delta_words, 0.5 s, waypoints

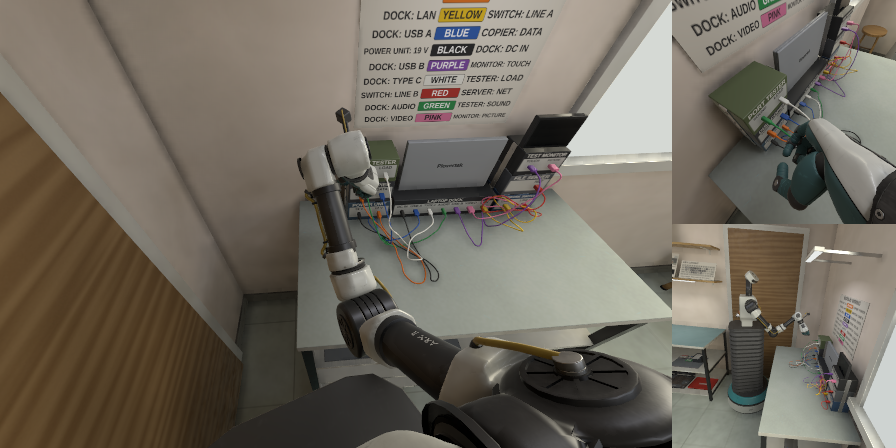R 34 453 559, -43 81 41, 89 29 35, 2, tips 18 34 106, 19 60 107, 6 43 73, -10 40 66, -21 39 59. Base. Head -21 47. Camera 1498, 0 74 68, 100 0 0

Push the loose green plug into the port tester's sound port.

R left 94 away 68 tipaway 5 ccw 19 tipright 14 open 2t500499501i500501501m500500500r500500501l500500501 B500500500 E500500
